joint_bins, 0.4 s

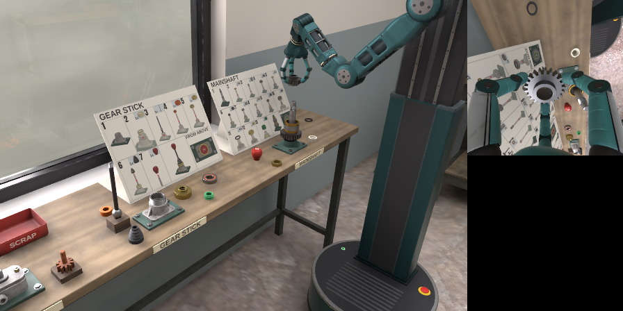R joints 91 34 97 -26 -97 -150, 25 -494 245, -1 -1 -100, 67 74 -1, 63, tips 0 -41 152, 34 20 152, -35 20 152. Torso joints 761. Base. Camera 1414 449 739, -65 -60 -46, -68 73 2

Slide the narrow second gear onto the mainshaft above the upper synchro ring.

88 110 174 119 100 122 83 128 128 128 128 128 127 129 128 128 128 128 128 128
